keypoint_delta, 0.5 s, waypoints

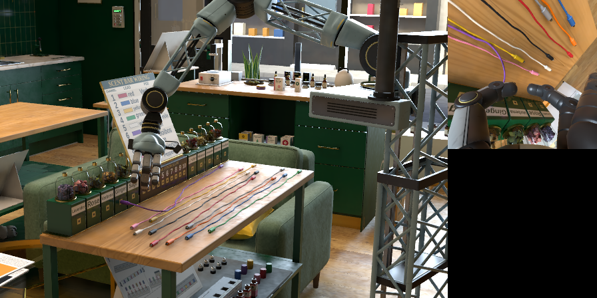R -235 592 2040, -7 92 -39, 10 -38 -92, 17, tips 0 -21 158, 30 124 157, 0 19 161, -30 125 157. Base. Camera 1569, 0 22 98, 100 -2 0

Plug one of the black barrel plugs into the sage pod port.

R511493427501506527545516533t500499500i500500500m500500500r500500500 B500500500
